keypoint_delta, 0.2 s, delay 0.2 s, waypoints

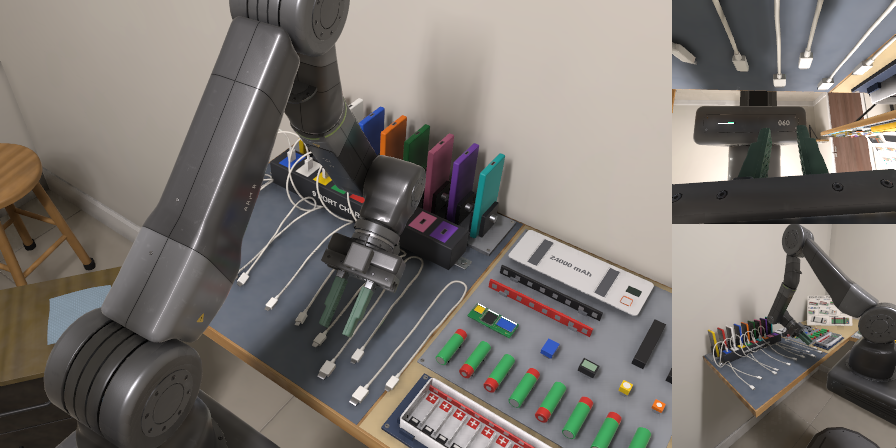R -10 753 612, -41 55 -73, 89 4 -46, 27. Base. Camera 836, -1 67 74, 100 2 0

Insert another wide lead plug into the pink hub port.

R491533484495492498493488495 B500500499
